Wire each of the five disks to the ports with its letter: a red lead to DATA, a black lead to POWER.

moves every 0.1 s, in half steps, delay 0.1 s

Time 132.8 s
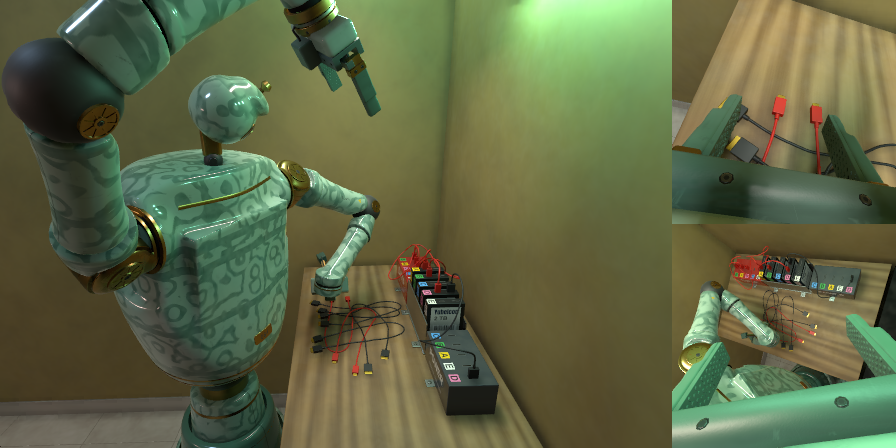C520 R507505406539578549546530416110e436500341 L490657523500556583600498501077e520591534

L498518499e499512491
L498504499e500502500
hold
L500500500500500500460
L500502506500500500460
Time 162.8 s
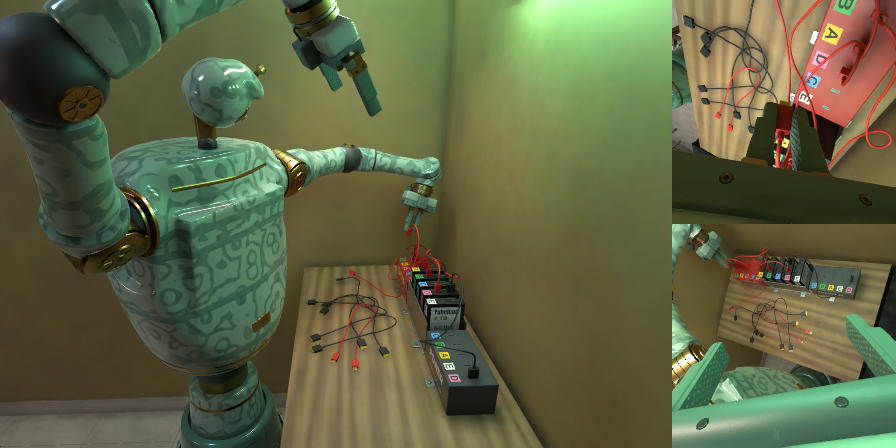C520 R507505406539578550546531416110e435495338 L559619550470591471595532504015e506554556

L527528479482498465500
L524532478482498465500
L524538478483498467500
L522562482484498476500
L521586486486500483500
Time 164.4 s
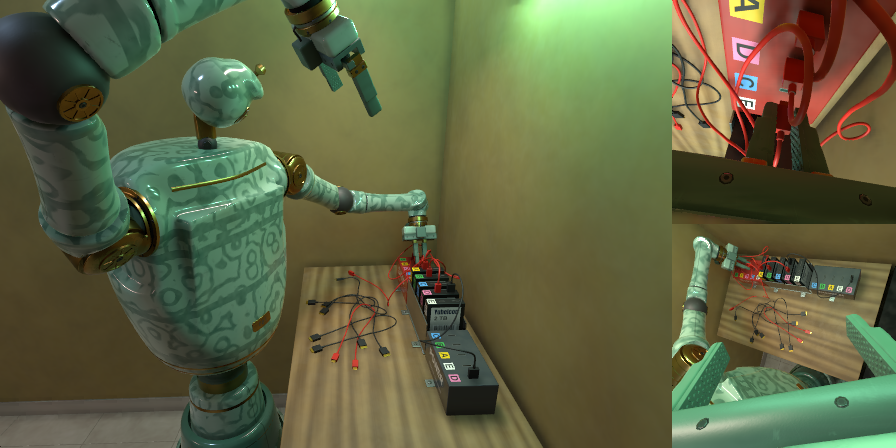C520 R507505406539578550546531416110e435495338 L569647543502587450600498502015e500588549

L498516499
L500518500
L500518500
L500520500
L500528500
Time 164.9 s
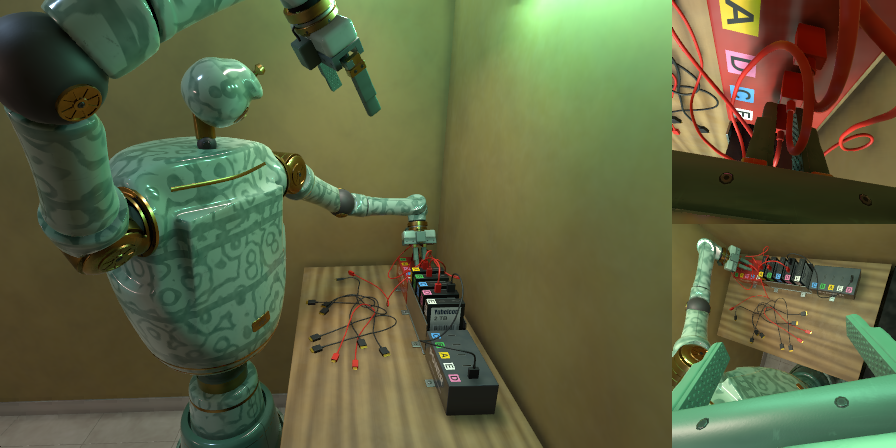C520 R507505406539578550546531416110e435495338 L569650543503587450600498502015e501590547

L500534500
L500534500
hold
hold
hold
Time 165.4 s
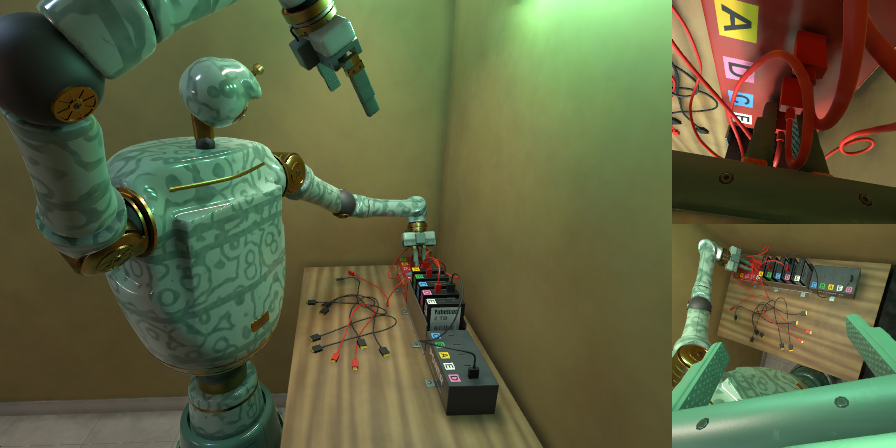C520 R506505406539578550546531416110e435495338 L569651543503586449600498502015e502590546

L500512500
L500500500
L501496498
hold
hold
L500496500
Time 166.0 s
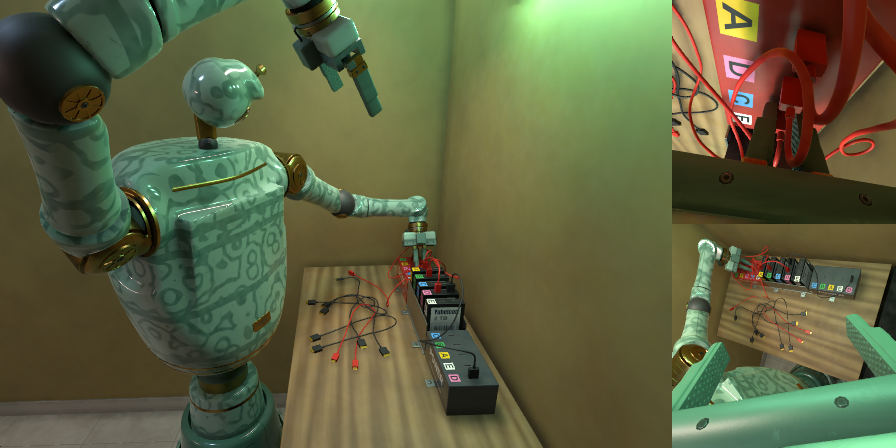C520 R507505406539578549546531416110e435495338 L569651543502587451600499502015e501590547

L500498500500500500500
hold
hold
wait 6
L500498500500500500511
hold
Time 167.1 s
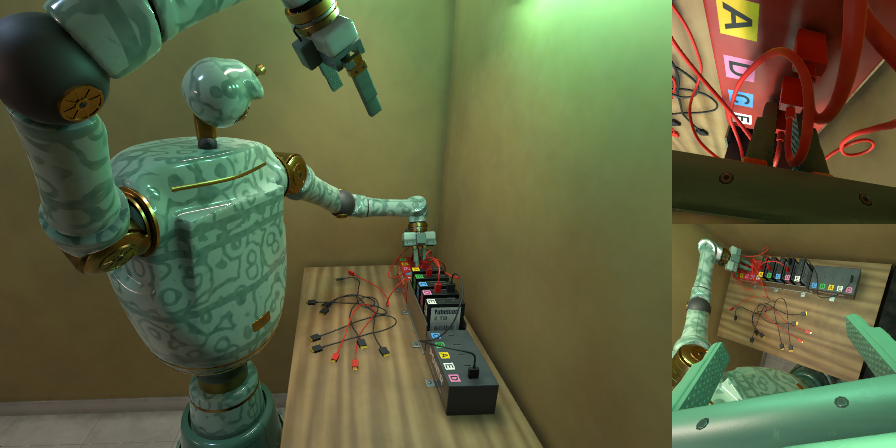C520 R507505406539578550546531416110e435495338 L569651543502587451600499502015e501590547

hold
hold
L498488506
L497466516498500499500
L494440532502498501500
L488418546508496502500
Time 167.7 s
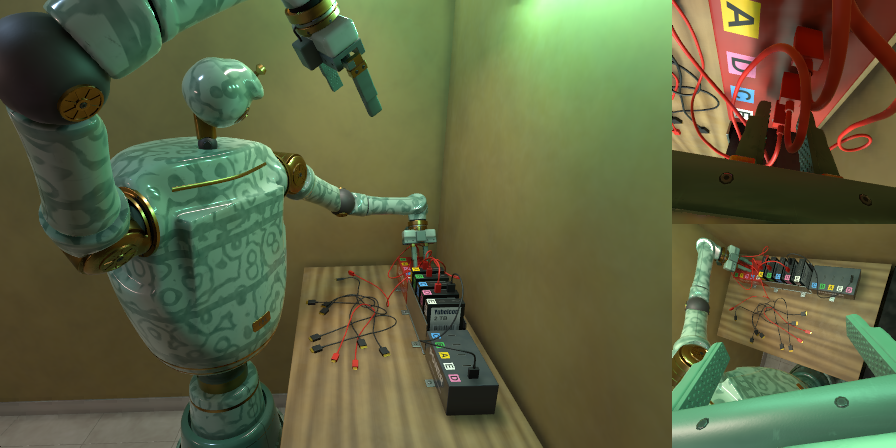C520 R507505406539578550546531416110e435495338 L569648544502587450600499502026e501589548

L479416546517494505500
L471432533527492508500
L462456522532490510500
L458474520534488511500
L456490520534486511500
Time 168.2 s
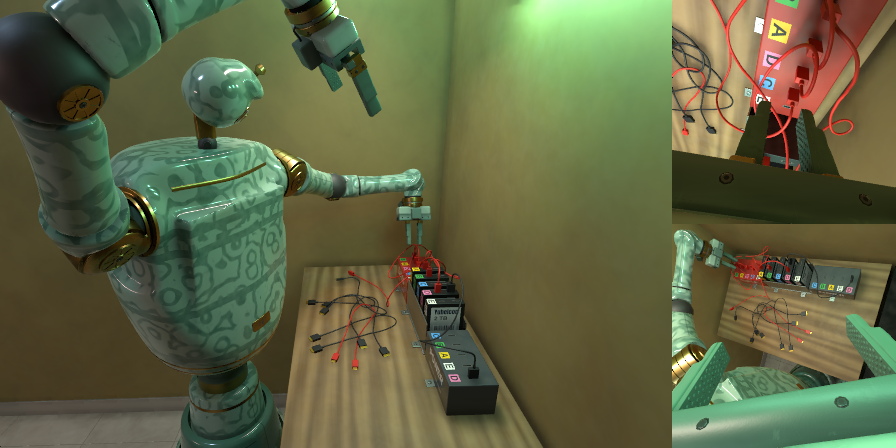C520 R507505406539578550546531416110e435495338 L565631553501593464600502507026e493578558

L454500521534486513500
L451510522532484512500
L449520522531482510500
L447528521531480510500
L447534521530480512500
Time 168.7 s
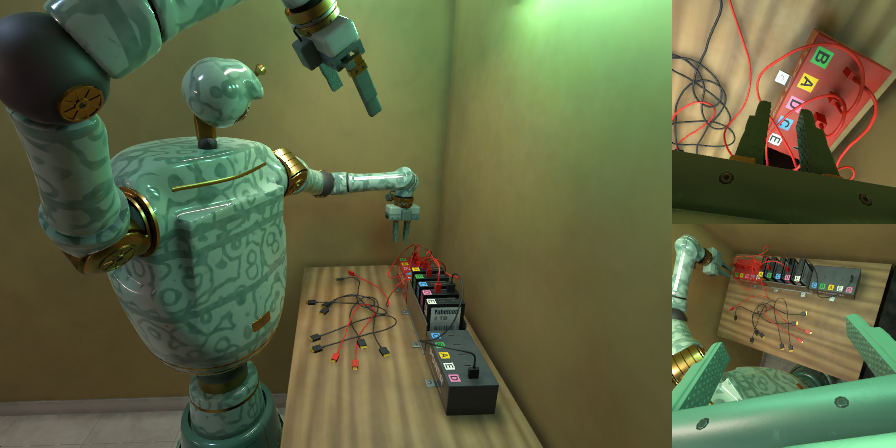C520 R507505406539578550546531416110e435495338 L553630559494600493597507522026e483577561

L447538521529480513500
L447540521529480513500
L450536520531482514500e493498502
L452532519531484514500
L457528518531484516540
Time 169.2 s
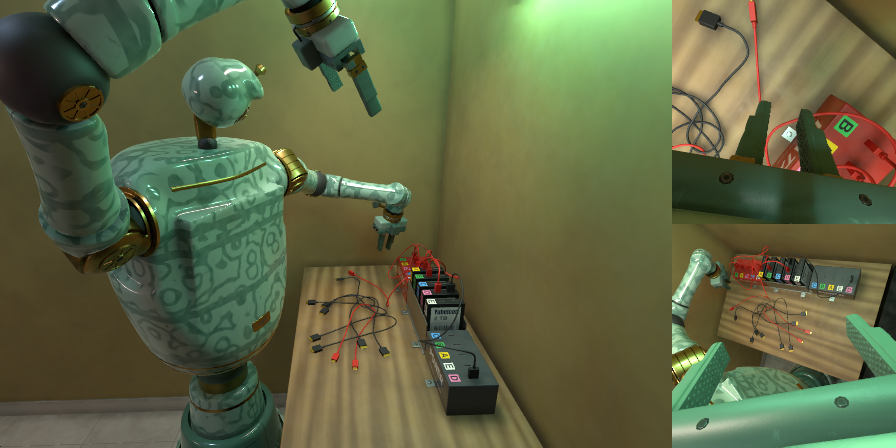C520 R507505406539578550546531416110e435495338 L538641565481596521590508543026e478577563

L459522517531484516540
L464516516533486517540
L464516514533488517540
L467522513532490518540
L467534513530490518514e564482482
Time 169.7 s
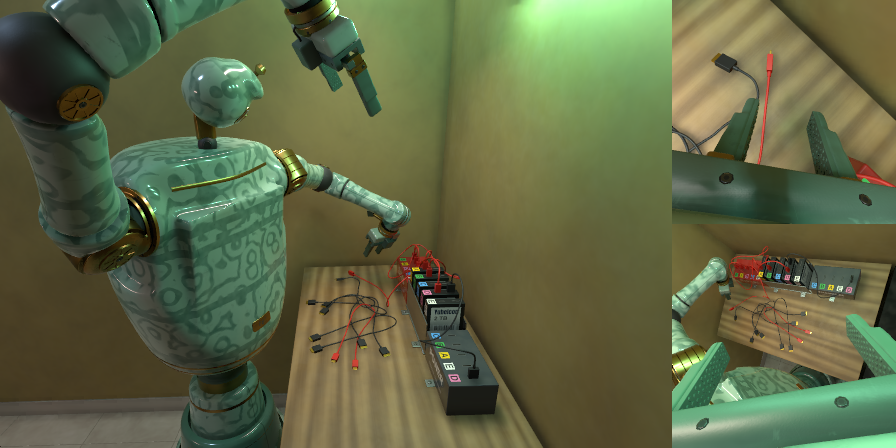C520 R507505406539578549546531416110e435495338 L527647569464582544582506557062e484571563

L469540513531490516500e553508477
L470542516529490515500
L471544512527492515500
L477540505521494513500
L484530503516498509500
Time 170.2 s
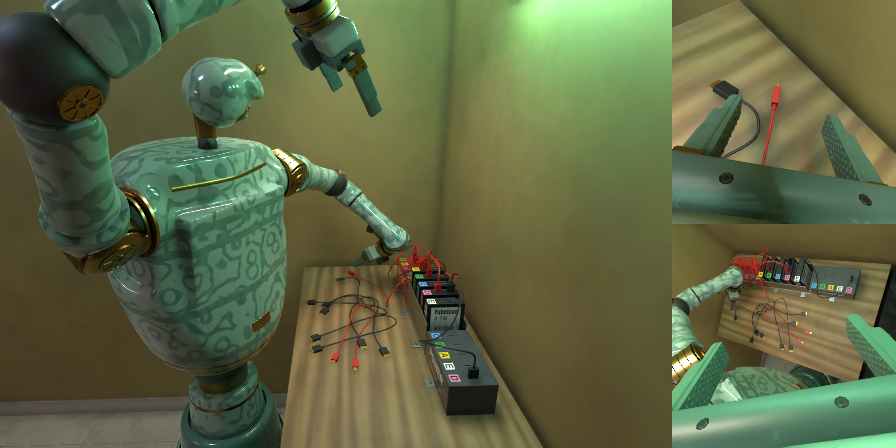C520 R507505406539578549546531416110e435495338 L520656573449563558576502565076e495577557

L491516501509500505500
hold
L498500499500500500500
hold
L497500501500500500460
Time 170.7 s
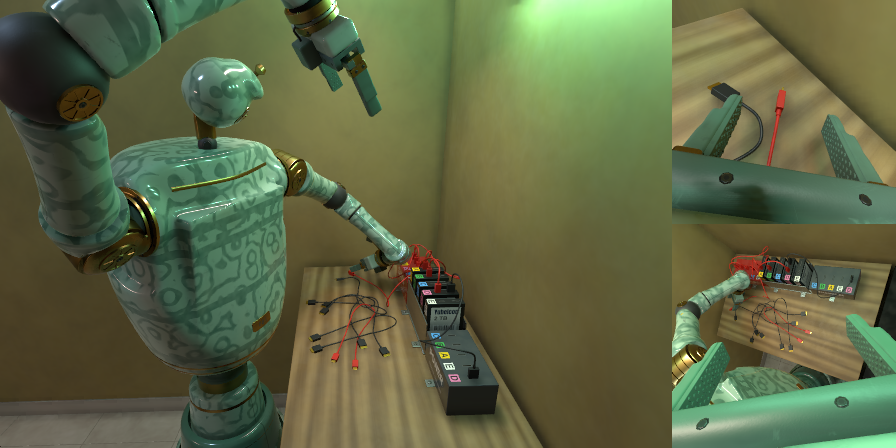C520 R507505406539578550546531416110e435495338 L517661573445554563575499566076e494585554

L491504510500500500460
L481510519498500499463
L475516528
L472518529
L475516526499500502500
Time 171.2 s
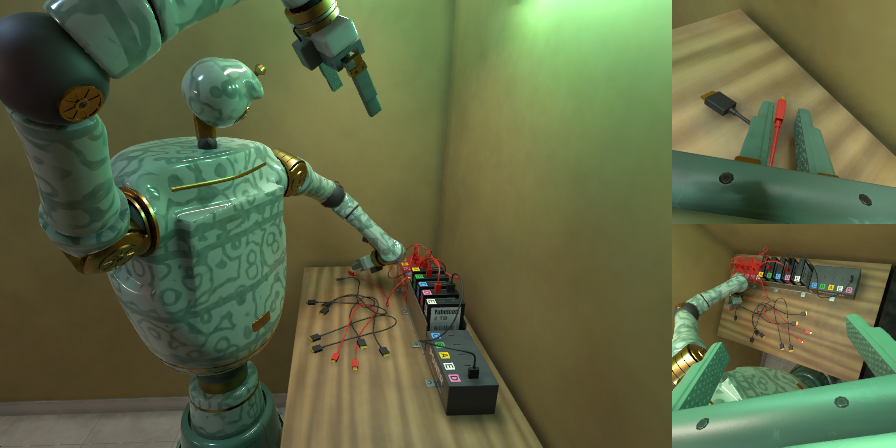C520 R507505406539578550546531416110e435495338 L514663577445555563575500566021e493584555

L481516519
L488522511
L494526506
L497526501
L500522500
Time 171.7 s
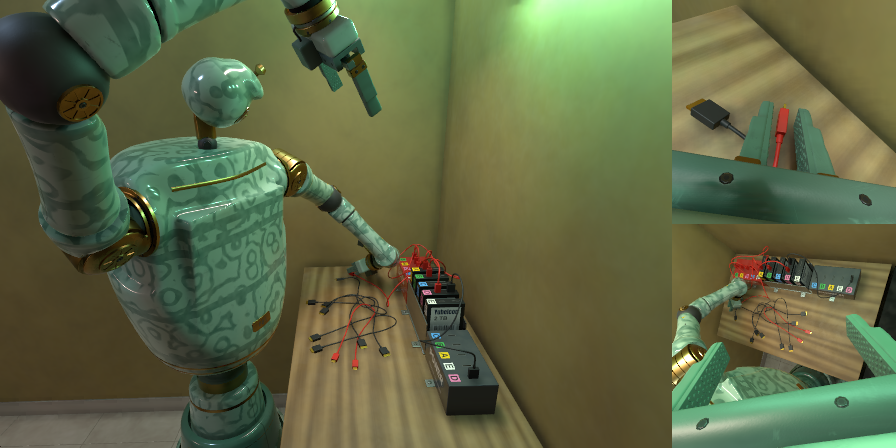C520 R507505406539578550546531416110e435495338 L509670581444554563575501566021e490587554

L501516498
L500510500
hold
hold
L500500500500500500479
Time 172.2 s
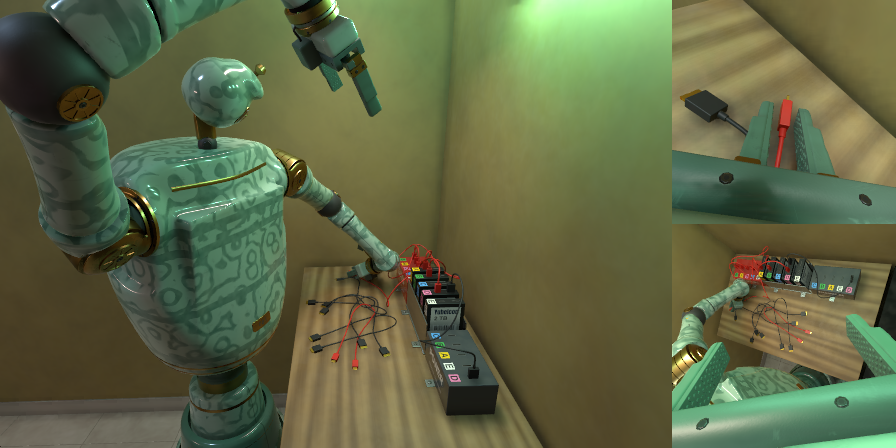C520 R507505406539578550546531416110e435495338 L509673581444554563575501566021e490591552

hold
hold
hold
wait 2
L498476499497498495500
L501450498495494490500
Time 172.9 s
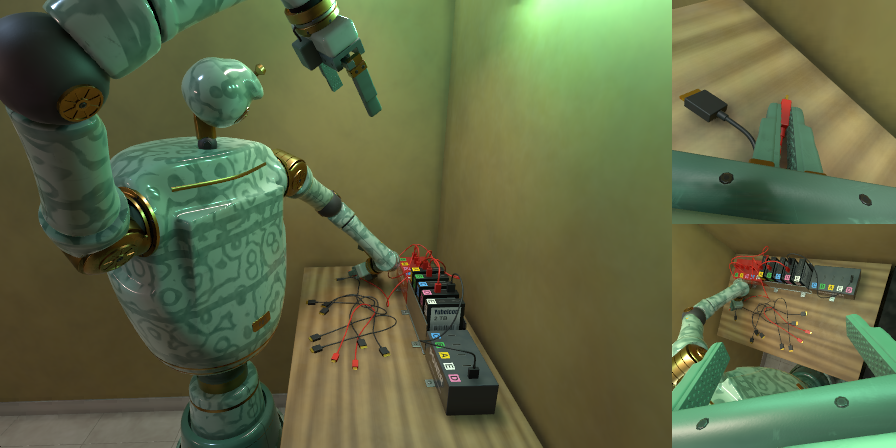C520 R507505406539578550546531416110e435495338 L509673581444554562575501566008e490591552

L508434488494492486500
L517430474491490481500
L522434465490488480500e540384519
L522448457489490482500e522422511
L523458455491490482500e479476514
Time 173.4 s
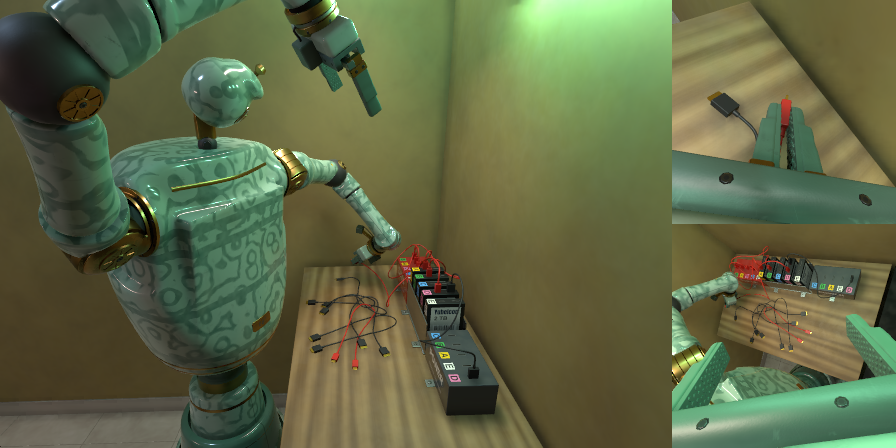C520 R507505406539578550546531416110e435495338 L513657576450567555569494572008e495567560

L523460459491490481500e455508517
L527452454490490478500e440524517
L535438442488488473500e438536512
L542430433487484469500e448534507
L545428430485484466500e468522502
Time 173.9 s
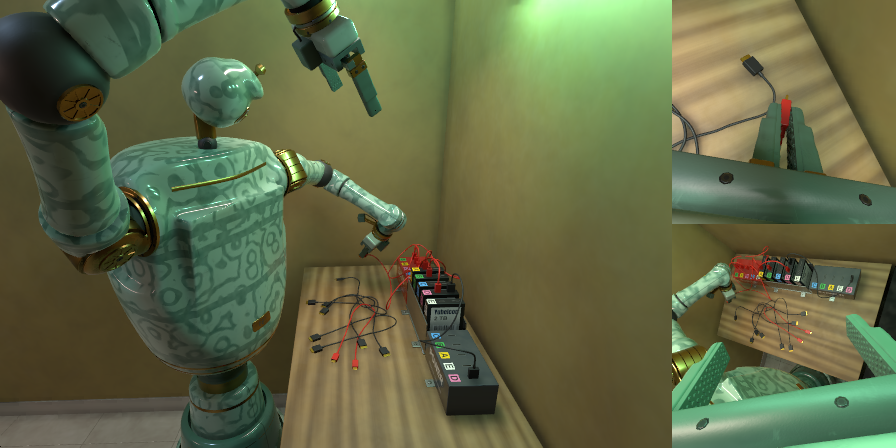C520 R507505406539578550546531416110e435495338 L521643562460581543560488579008e483568564

L545428430485484466500e483512501
L545428430485484466500e496500501
L545432430485484466500e504492501
L546438428485484468500e511496499
L547452423485484468500e518500497
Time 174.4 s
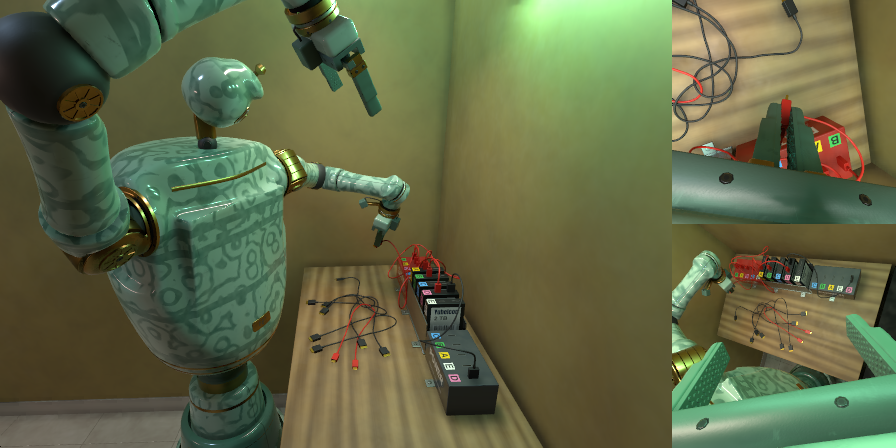C520 R507505406539578550546531416110e435495338 L533626544483595527543482588008e479570564

L549466419484484465500
L547478416484486465500
L548482414484486465500
L548482414484486465500
L550482415484484465500
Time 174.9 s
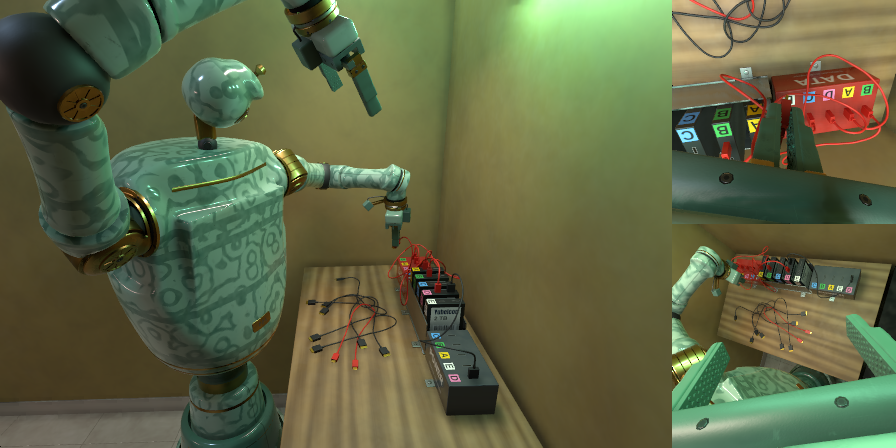C520 R507505406539578549546531416110e435495338 L545618523509599514525485596008e485570563

L550482415484484465500
L550480415484486465500
L547482416484486465500
L549486419484484465500
L548516435487486469500
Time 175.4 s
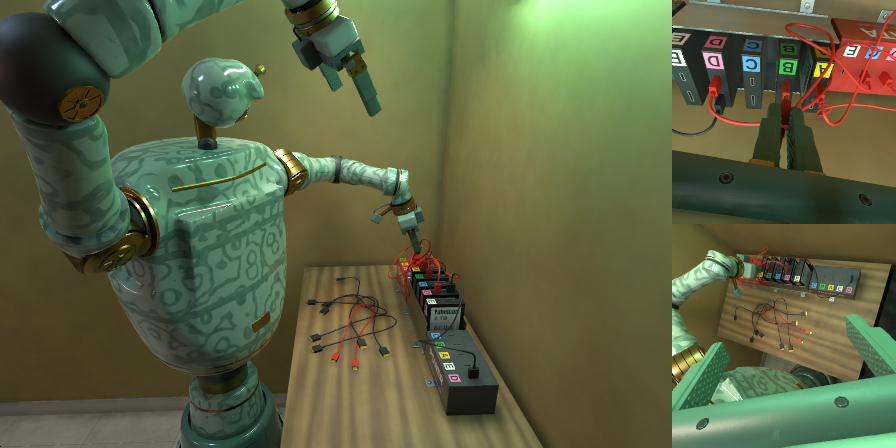C520 R507505406539578549546530416110e435495338 L558614501537593504508493599008e497564560

L545556457488490473500
L534574479490494480500
L523566495493496487500
L510542501498498493500
L502518501
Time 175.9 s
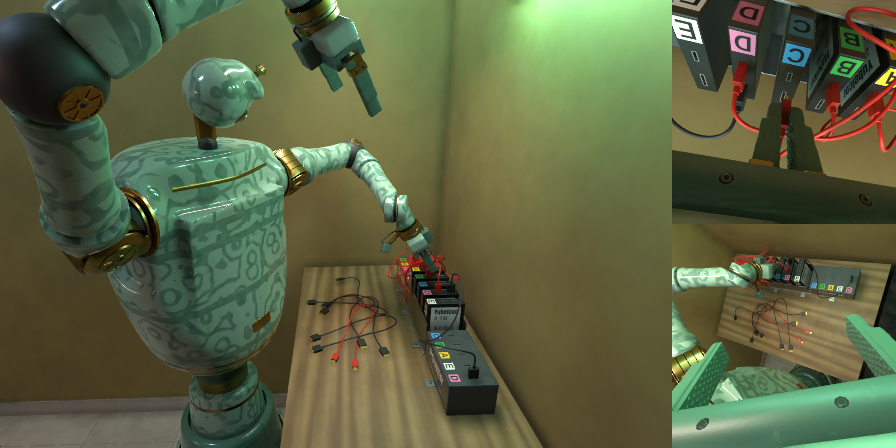C520 R507505406539578549546530416110e435495338 L567627493553585500499500600008e510550553

hold
hold
hold
hold
L500514500
L500526500
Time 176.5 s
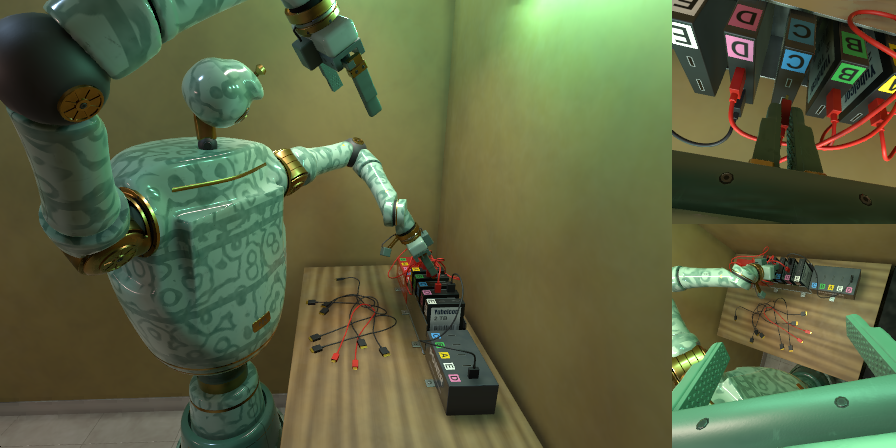C520 R507505406539578550546531416110e435495338 L567628493553585500499500600008e511549552

L497530501
L497524501498500499500
L498520499
L499526502
L500530500
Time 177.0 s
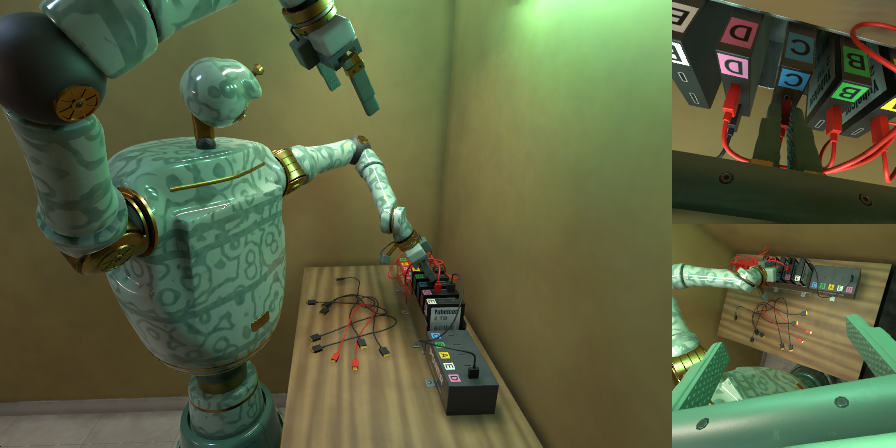C520 R506505406539578550546530416110e435495338 L567634493555584500499501600008e515547549

L500530500
hold
hold
hold
Le514494488
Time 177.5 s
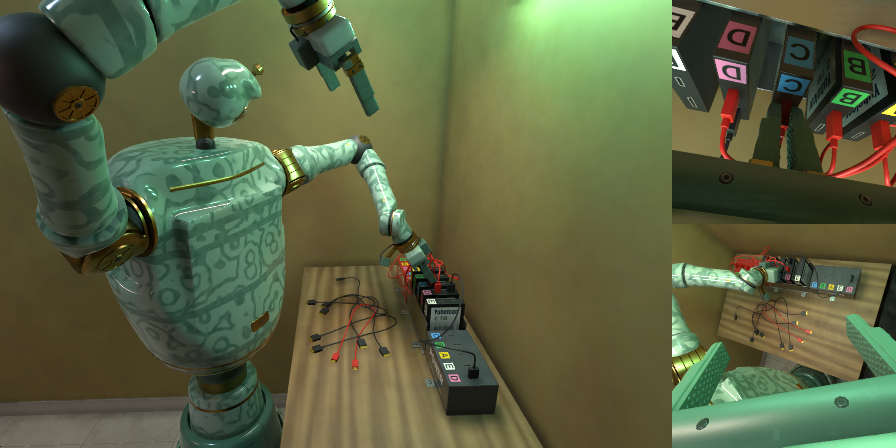C520 R506505406539578550546530416110e435495338 L567635493556583500499500600008e516547548

L499514502e509490492
R506500500e498496499 L499502502e501490498
Re499500502 L500498500e500492500
Le501496498
hold
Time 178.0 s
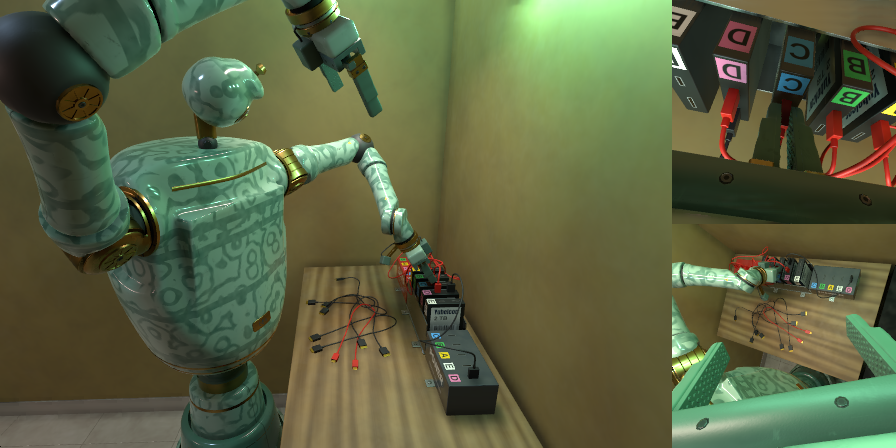C520 R507506406539578549545531416110e435495338 L567634493554584500499501600008e516545548

hold
L500498500500500500511
hold
hold
hold
